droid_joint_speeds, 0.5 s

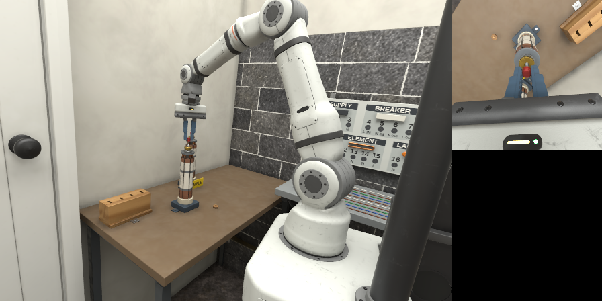R joints 17 19 98 1 63 31, 550 -149 286, 0 1 -100, 75 67 1, 14. Torso joints 449. Base. Camera 42 585 450, 42 -88 -23, -89 -45 9

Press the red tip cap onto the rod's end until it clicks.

[0.00, 0.01, 0.04, 0.00, -0.04, 0.00, 1.00, 0.000, 0.000, 0.000, 0.000]
